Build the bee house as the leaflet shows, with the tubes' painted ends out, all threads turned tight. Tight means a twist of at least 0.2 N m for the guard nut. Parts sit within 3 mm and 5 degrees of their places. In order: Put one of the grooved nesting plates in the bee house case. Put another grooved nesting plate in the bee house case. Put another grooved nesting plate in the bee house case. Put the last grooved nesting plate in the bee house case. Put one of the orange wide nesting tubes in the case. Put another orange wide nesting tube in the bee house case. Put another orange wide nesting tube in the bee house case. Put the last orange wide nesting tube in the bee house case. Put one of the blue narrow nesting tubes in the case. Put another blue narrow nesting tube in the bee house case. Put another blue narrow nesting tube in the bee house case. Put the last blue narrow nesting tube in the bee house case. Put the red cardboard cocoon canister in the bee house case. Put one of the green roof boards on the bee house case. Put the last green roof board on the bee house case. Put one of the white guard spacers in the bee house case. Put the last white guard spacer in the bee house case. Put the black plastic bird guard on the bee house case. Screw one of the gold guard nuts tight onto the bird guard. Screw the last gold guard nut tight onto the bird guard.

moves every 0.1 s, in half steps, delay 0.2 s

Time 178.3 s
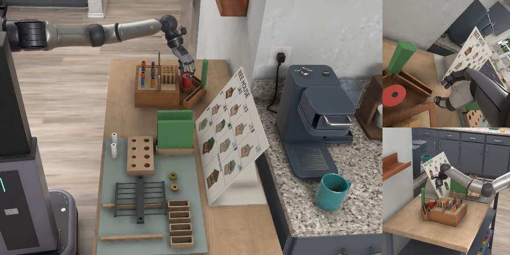C541 R508734600499600500568501426027t513519604i520559605m506559605r491534555e418708621

R479472368500538500500t499497501e535490467
R479472368500538500500e539486461
R479472368498538499500e542482458
R481470369498536499500t500499500e543480452
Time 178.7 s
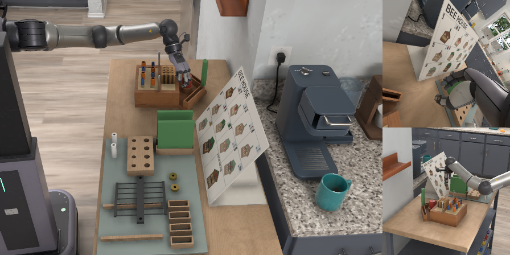C541 R505729577499600500550501413022t513523604i520557605m505557605r492534555e423707617

R480472371498536499500
R480482379500536500500
R481496394500536500500
R489514426500528500500
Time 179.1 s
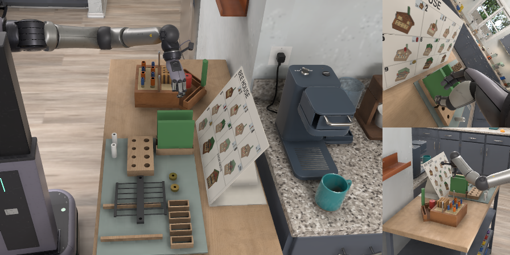C541 R501724555499600500529500404023t513521604i520557605m505557605r492534555e430704610

R494526458499522498500
R496524484
R495514494
hold
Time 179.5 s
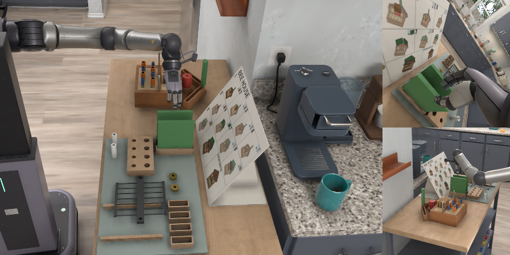C541 R500725540499600500512501401024t513521604i520558605m505557605r492534555e435701604

hold
hold
hold
hold
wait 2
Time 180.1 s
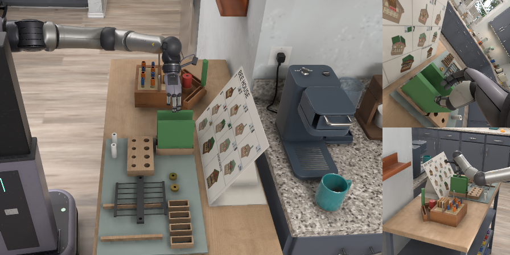C541 R499727540500600500509500400024t513521604i520558605m505557605r492534555e434701604

R498500499
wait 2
R498510499502500501500
R498522499
R498536499
R496540499t500504500i500497500m500497500
R496538499t500505500m500496500
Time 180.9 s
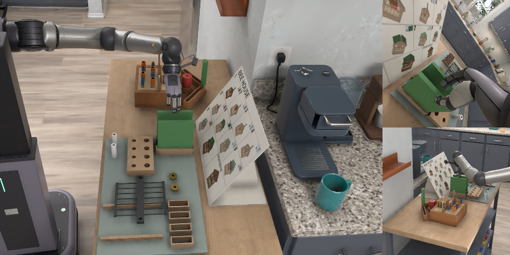C541 R499730540500600501509501400024t513521604i520558605m505557605r492534555e434702604

R496532499i500496500e499512498
Rt500504500i500496500m500496500
R499508498t500504500i500496500m500496500
Ri500496500m500496500
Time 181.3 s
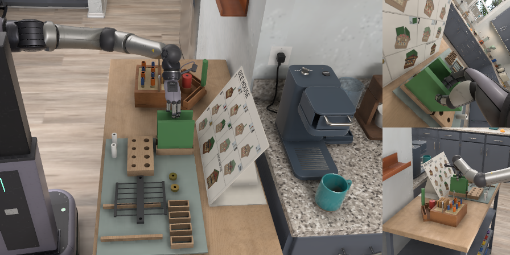C541 R499736540500600501509501400016t513526604i520554605m505554605r492534555e433703605

Rt500504500i500496500m500496500
Rt500499500i500496500m500501500
Rt500501500i500501500m499500500
Rt500507498i499499499m500498499r500500499
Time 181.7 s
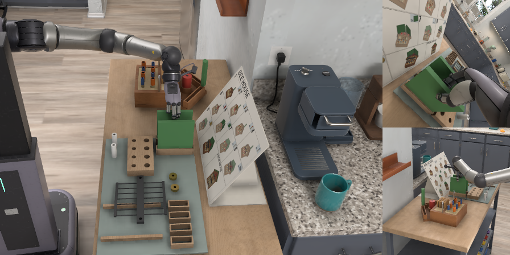C541 R499737540500600501509501400010t513528605i520550605m506550605r492534555e433704605

R497498497t501513496i499496498m500494498r500500497
R497482497t501515495i499494498m500493497
R497464497t501513495
R497450497i499493498m499493497r500500498
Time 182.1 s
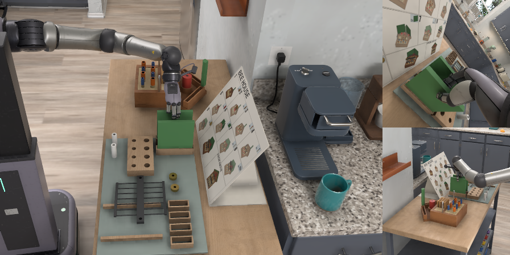C541 R499737540500600501509501400008t513530604i520550605m506550605r492534554e433704604

R497448497r500500498
R499464498r500500498
hold
R498494499r500500498
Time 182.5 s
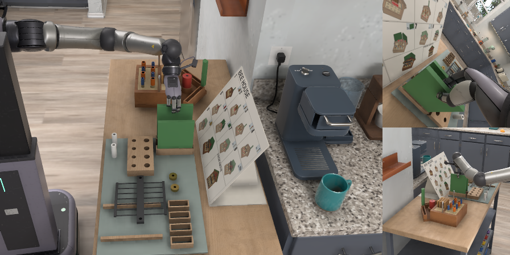C541 R499729540500600500509500400007t513530604i520550605m505550605r492534551e434702604

hold
hold
R496488499500494500500r500501498
R498476501498486499500
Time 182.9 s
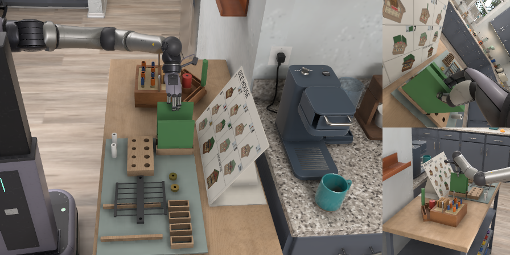C541 R499728540500600501509501400007t513530604i520550605m505550605r492534549e434701604

R498462512496476499500
R501456525494466498500
R503460547494460498500r500501499e482514524
R504468564494456498500e474520532
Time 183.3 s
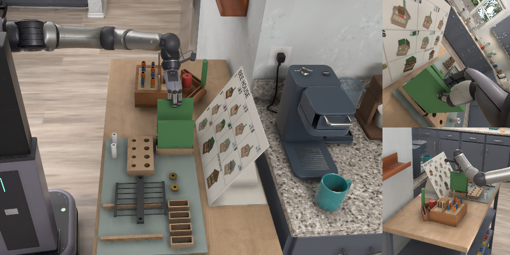C541 R499724542500600499518499402007t513530604i520550605m505550605r492535548e434701605

R506478577494454498500e469524535
R506484583495454496500e466522538
R506486585495454496500e466518536
R506488585495454496500e467516534
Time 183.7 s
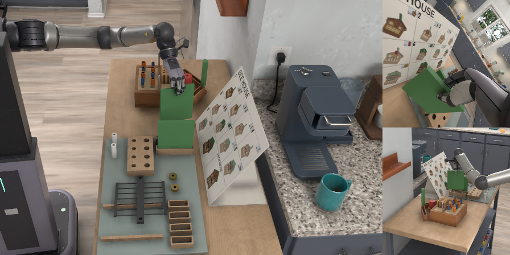C541 R501718553502600495544495410007t513530604i520550605m505550605r492536547e430704610

R506486585495454496500e468514530
R508488584497454495500e469512528
R508486584497454495500e472510525
R506486583497454495500e472508523
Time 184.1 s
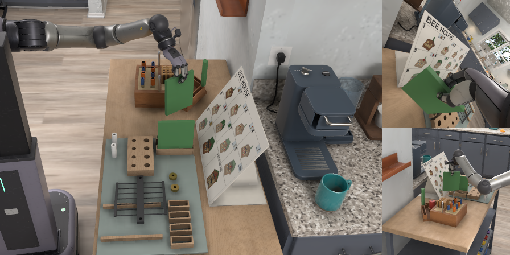C541 R503716570506600493569490428007t513530604i520550605m505550605r492536547e422708618

R506486585495454494500e472506523
R506486585498454493500e475504520
R506486585498454493500e478502518
R506486583498454493500e481504513
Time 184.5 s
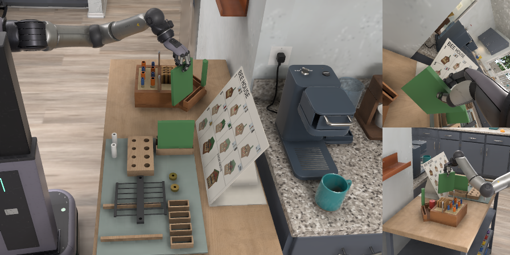C541 R504714583511599493584487447007t513530604i520550605m505550605r492536547e418709621

R506488583498454493500e484502512
R506488583500454494500e486498511
R506486585500454494500e489498509
R506486583500454494500
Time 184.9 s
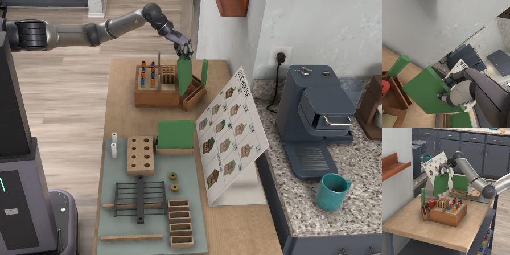C541 R506712601517598495595482476007t513530604i520550605m505550605r492536547e413709625

R506486583500454492500
R506488583502454492500
R507490581502454492500e501492502
R507494575502454492500e505496497
